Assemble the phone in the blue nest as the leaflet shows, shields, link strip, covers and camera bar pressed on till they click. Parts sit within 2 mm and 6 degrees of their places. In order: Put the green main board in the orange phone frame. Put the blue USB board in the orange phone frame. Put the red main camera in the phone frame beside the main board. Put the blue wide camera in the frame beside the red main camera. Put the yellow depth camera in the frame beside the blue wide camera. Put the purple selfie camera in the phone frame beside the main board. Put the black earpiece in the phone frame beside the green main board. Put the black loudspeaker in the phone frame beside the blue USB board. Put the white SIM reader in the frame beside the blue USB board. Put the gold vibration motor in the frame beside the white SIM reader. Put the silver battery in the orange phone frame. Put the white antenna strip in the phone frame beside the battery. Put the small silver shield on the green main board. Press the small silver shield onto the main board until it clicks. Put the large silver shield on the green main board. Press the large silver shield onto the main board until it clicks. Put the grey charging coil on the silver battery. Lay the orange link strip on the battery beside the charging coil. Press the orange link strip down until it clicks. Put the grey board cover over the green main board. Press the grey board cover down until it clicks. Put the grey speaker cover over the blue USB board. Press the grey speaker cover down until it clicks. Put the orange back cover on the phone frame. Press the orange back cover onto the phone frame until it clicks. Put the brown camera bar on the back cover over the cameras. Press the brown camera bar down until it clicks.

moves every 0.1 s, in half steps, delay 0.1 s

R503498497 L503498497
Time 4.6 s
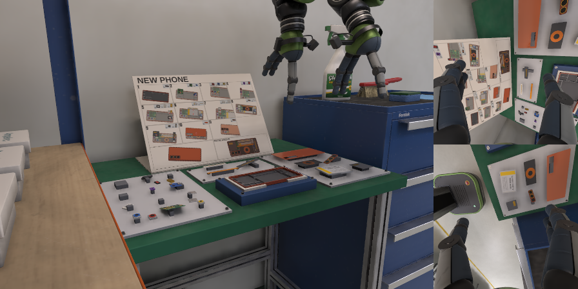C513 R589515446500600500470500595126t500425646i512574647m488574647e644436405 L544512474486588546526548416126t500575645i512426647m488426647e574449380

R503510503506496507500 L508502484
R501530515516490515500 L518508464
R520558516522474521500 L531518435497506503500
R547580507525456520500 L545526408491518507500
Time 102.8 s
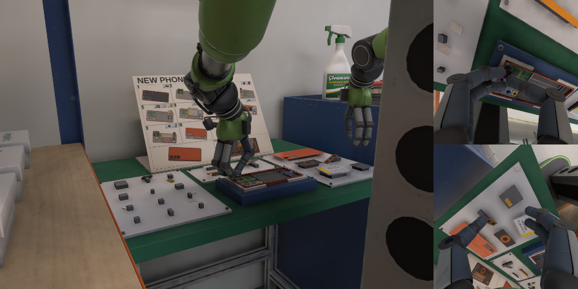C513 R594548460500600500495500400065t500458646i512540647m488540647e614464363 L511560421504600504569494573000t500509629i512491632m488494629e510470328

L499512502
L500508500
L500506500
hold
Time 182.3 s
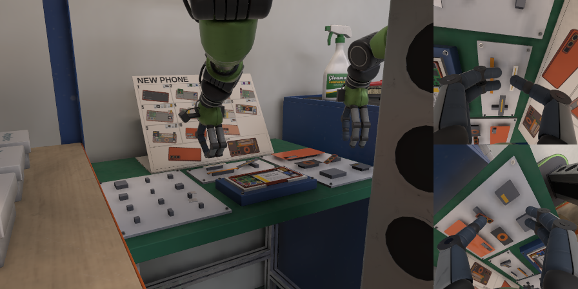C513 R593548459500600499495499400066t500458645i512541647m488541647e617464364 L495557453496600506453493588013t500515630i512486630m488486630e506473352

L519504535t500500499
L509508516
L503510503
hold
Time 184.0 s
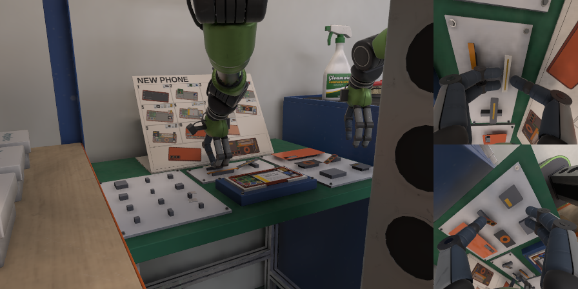C513 R594548460500600500495500400066t500458645i512541647m488541647e614464363 L499566460498600506454494589013t500515629i512486630m488486630e506473364

hold
hold
Lt500496500i500504500m500504500
Li500505500m500505500
Lt500496500i500505500
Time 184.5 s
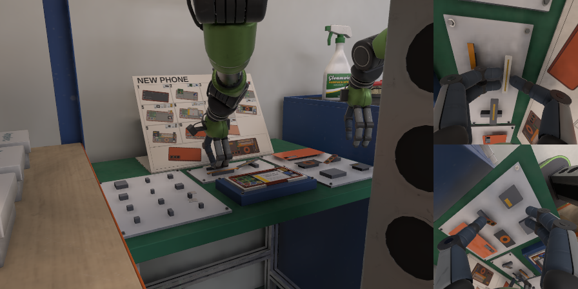C513 R594548460500600500495500400066t500458645i512541647m488541647e614464363 L499567460498600506454493589009t500514629i512487630m488487630e506473364

Lt500495500i500505500m500505500
Li500505500m500505500
Lt500496500i500505500m500505500
Lt500500499i500501499m500501499
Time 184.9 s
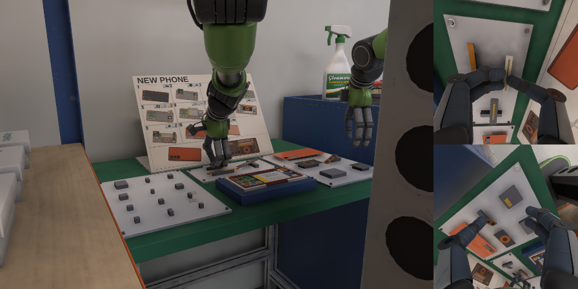C513 R595548459500600500495500400066t500458645i512541647m488541647e614464363 L499567460498600506454493589001t500510630i512492631m488492631e506473364

Lt500498498i500501498m500502498
Lm500501498
L501494498t500496498i500502499m500502499
L501488498
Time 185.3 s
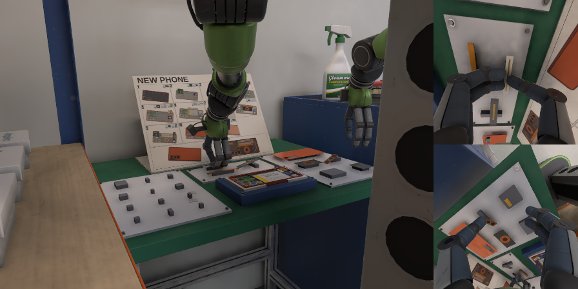C513 R594548460500600500495500400066t500458645i512541647m488541647e614464363 L499567460498600506454493589001t500510629i512492630m488492630e506473364

L501482498
L501476498
L501470498
L499466497
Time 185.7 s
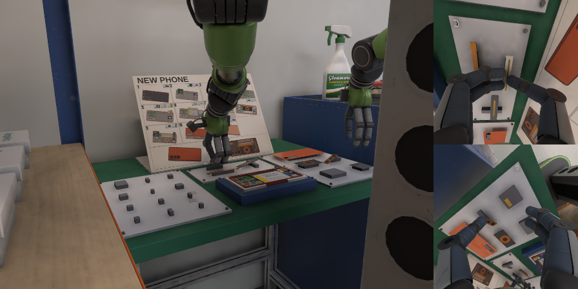C513 R594548459500600500495500400066t500458645i512541647m488541647e614464363 L499564460498600506454493589001t500510629i512492631m488492631e506473363

L501470498
L499476497
hold
L501492498
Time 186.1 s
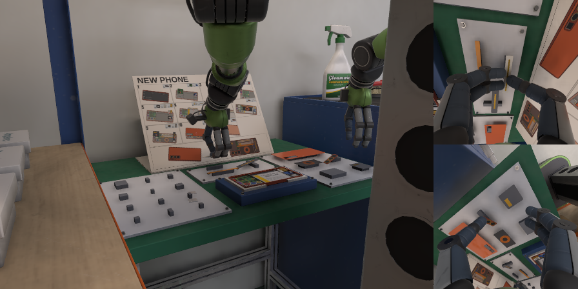C513 R594548459500600500495500400066t500458645i512541647m488541647e614464363 L499559460498600506454493589001t500510629i512492631m488492631e506473361

hold
hold
hold
L514490486
L532484471
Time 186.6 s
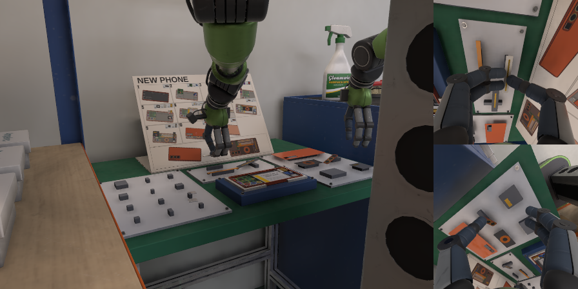C513 R594548460500600500495500400066t500458645i512541647m488541647e614464363 L499559460498600506454494589001t500510629i512492631m488492631e506473360

L558480447501500503500
L578484429
L596490414
L603496408499500502500
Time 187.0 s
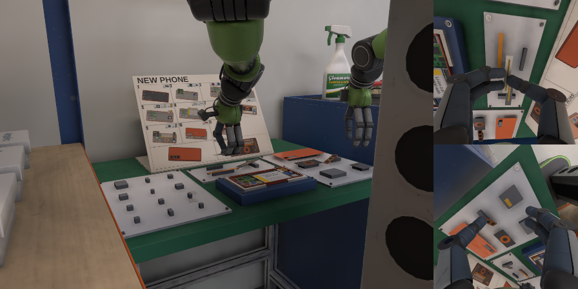C513 R594548460500600500495500400066t500458645i512541647m488541647e614464363 L506556453497600506454493589001t500510629i512492631m488492631e506473353

L599504413499500502500
L587510422499500502500
L570514439
L552518453
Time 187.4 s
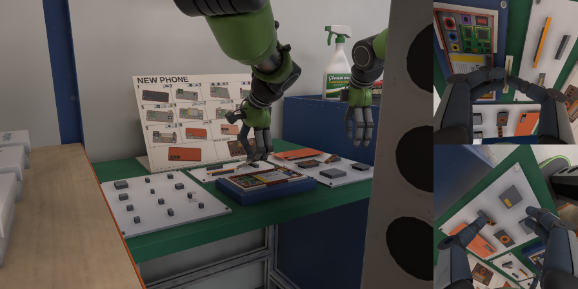C513 R595548459500600500495500400066t500458645i512541647m488541647e614464363 L524557438495600507454491589001t500510629i512492631m488492631e503473345

L531518473
L515518489
L503514497
L500510500
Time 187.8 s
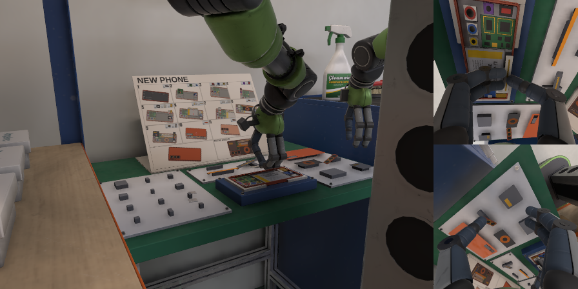C513 R595548459500600500495500400066t500458645i512541647m488541647e614464363 L529560433495600507454492589001t500510629i512492631m488492631e501473344

hold
hold
hold
L500504500
L500510500
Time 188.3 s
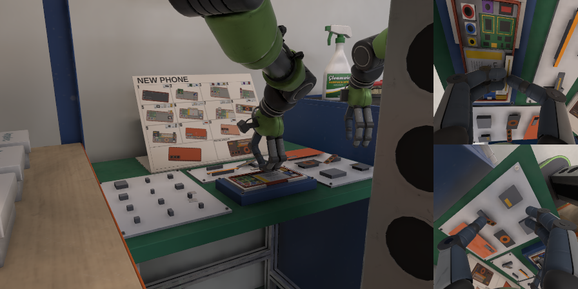C513 R595548459500600500495500400066t500458645i512541647m488541647e614464363 L529561433495600506454492589001t500510629i512492631m488492631e501473345

L498512499
L499512497
L499508497
L501506498
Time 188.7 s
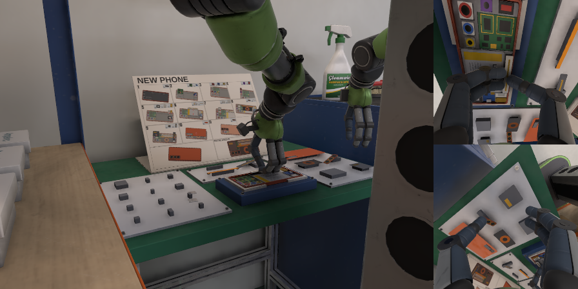C513 R595548459500600500495500400066t500458645i512541647m488541647e614464363 L529562433495600506454492589001t500510629i512492631m488492631e502473345

hold
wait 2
Lt500498499i500501499m500501499
Lt500500499i500501500m500501500
Lt500502500i500498500m500498500
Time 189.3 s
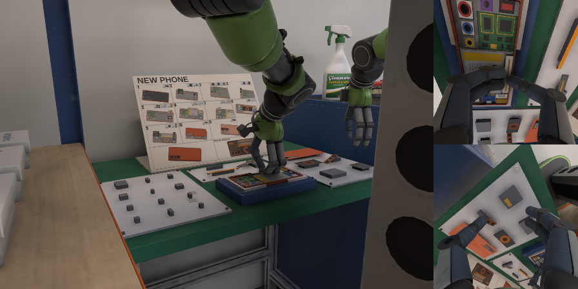C513 R595548459500600500495500400066t500458645i512541647m488541647e614464363 L529563433495600506454492589001t500510629i512492631m488492631e502473345

Lt500503500i500497500m500497500
Lt500505500i500495500m500495500
Lt500509501i500491500m500491500
Lt500512501i500491500m500491500
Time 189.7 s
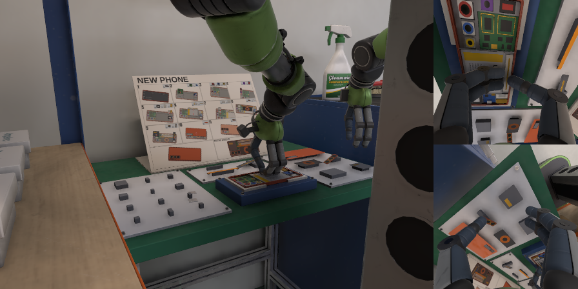C513 R595548459500600500495500400066t500458645i512541647m488541647e614464363 L529563433495600506454492589005t500512629i512490631m488489631e502473345

hold
Lt500503500m500497500
Lt500499500
L500498500
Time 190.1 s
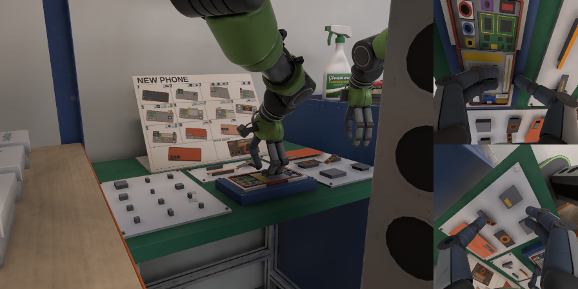C513 R595548459500600500495500400066t500458645i512541647m488541647e614464363 L529563433495600506454492589024t500522630i512482631m488481631e502473345

L500494500
L500486500
L501480498
L501474498
L501474498
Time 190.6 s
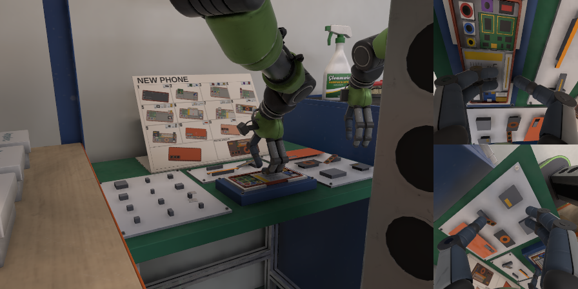C513 R595548459500600500495500400066t500458645i512541647m488541647e614464363 L529561433495600506454492589023t500521630i512481631m488481631e502473345

L500476500
L500484500
L500490500
hold
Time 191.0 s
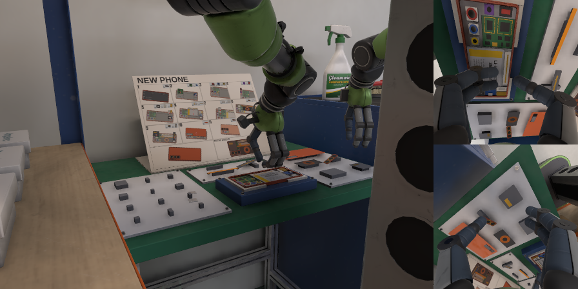C513 R595548459500600500495500400066t500458645i512541647m488541647e614464363 L529558433495600506455492589023t500521630i512481631m488481631e501473344

hold
hold
L481498493501492498500t500499500i500501500
L463498486501480498500t500497499i500502499m500502499
L453498482501456496500t500499500i500501500m500501500
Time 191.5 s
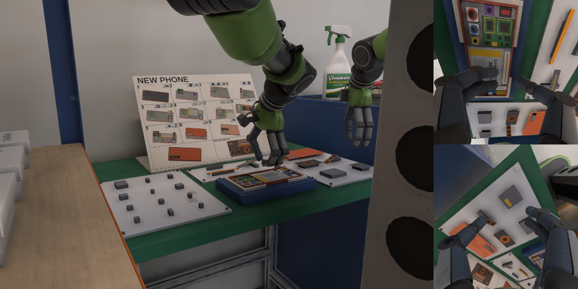C513 R595548459500600500495500400066t500458645i512541647m488541647e614464363 L528557433495600506454492588023t500521630i512481631m488481631e501473343

L455498483502436494500t500499500i500501500
L461498485503418493500
L464500487504408491500
L468500488501400492500
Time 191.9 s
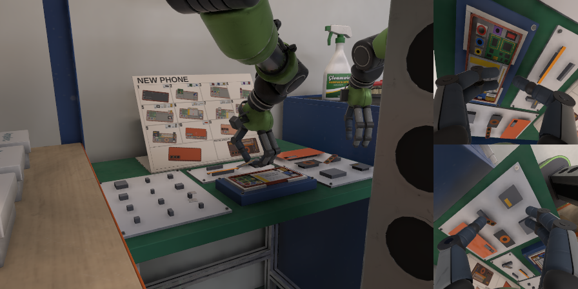C513 R594548459500600500495500400066t500458645i512541647m488541647e614464363 L522557431496600506433493574020t500519629i512482631m488482630e501473342

L472500489501398492500
L476498491501398492500
L476500491499398491500
L478498492499400491500
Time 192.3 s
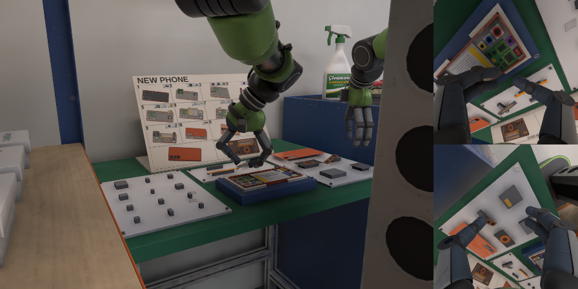C513 R595548459500600500495500400066t500458645i512541647m488541647e614464363 L516557429499600506402498520020t500519629i512482631m488482631e503473346

L478500492496400492500
L478498492496400492500
L478498492496398492500
L479498492499398491500
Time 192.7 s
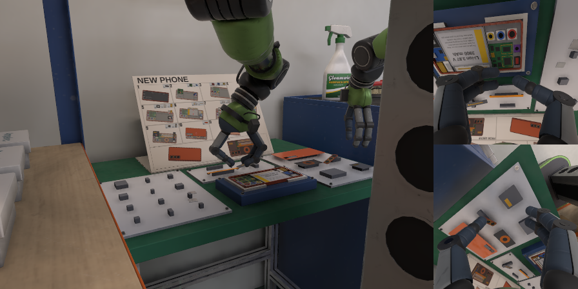C513 R595548459500600500495500400066t500458645i512541647m488541647e614464363 L513557428501600506405503470020t500519629i512482631m488482631e506473352

L479498492502400490500
L479498492502400490500
L478498490504400489500
L478498490502400488500
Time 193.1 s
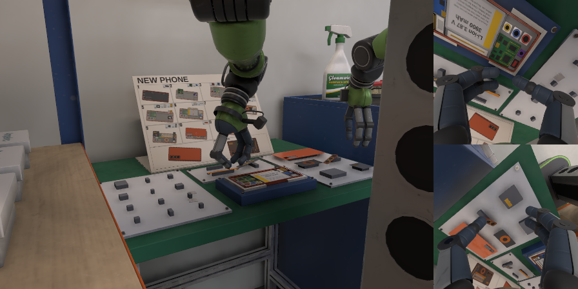C513 R595548460500600500495500400066t500458645i512541647m488541647e614464363 L509557427503600507442508419020t500519629i512482631m488482631e506473356

L479500488503400486500
L479500492500400487500
L479500492497398486500
L479498492492400486500
